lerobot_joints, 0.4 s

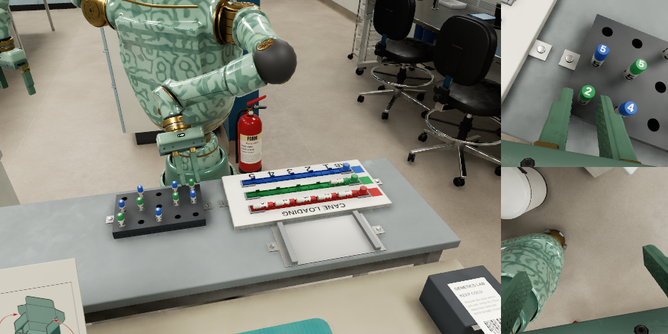R joints 14 124 -26 130 -91 64 -171, 319 -431 966, 0 0 -100, 0 -100 0, 110. L joints 104 41 -121 131 88 -121 2, 445 261 894, 47 46 -76, 70 -71 0, 24. Torso joints 290. Base. Camera 1077 692 1457, -75 -32 -57, -39 92 0
{"right_j1.pos": 14.1, "right_j2.pos": 123.8, "right_j3.pos": -26.0, "right_j4.pos": 130.3, "right_j5.pos": -90.8, "right_j6.pos": 64.1, "right_j7.pos": -171.5, "right_grip.pos": 100, "left_j1.pos": 103.6, "left_j2.pos": 41.1, "left_j3.pos": -121.1, "left_j4.pos": 130.7, "left_j5.pos": 87.8, "left_j6.pos": -121.3, "left_j7.pos": 2.1, "left_grip.pos": 22, "t1.pos": 290.2, "forward.pos": 0.0, "left.pos": 0.0, "turn_left.pos": 0.0}

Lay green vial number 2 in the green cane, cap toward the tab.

{"right_j1.pos": 14.2, "right_j2.pos": 123.8, "right_j3.pos": -26.0, "right_j4.pos": 130.3, "right_j5.pos": -90.8, "right_j6.pos": 64.1, "right_j7.pos": -171.5, "right_grip.pos": 100, "left_j1.pos": 104.1, "left_j2.pos": 41.0, "left_j3.pos": -121.2, "left_j4.pos": 131.1, "left_j5.pos": 88.3, "left_j6.pos": -121.9, "left_j7.pos": 2.8, "left_grip.pos": 0, "t1.pos": 290.2, "forward.pos": 0.0, "left.pos": 0.0, "turn_left.pos": 0.0}
